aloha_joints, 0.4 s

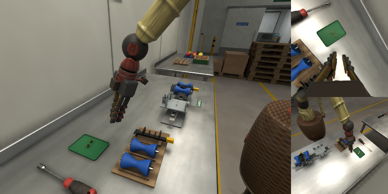R joints -40 44 -4 100 -2 22 -41, 585 463 94, 24 19 -95, 97 -14 22, 20. Torso joints 276. Base. Camera 156 702 411, 65 -62 -44, -68 -74 3
[-0.699, 0.774, -0.074, 1.743, -0.029, 0.379, -0.724, 0.15, 0.276, 0.000, 0.000, 0.000]

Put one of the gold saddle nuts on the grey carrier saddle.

[-0.757, 1.024, -0.144, 1.354, -0.001, 0.792, -0.913, 0.15, 0.276, 0.000, 0.000, 0.000]
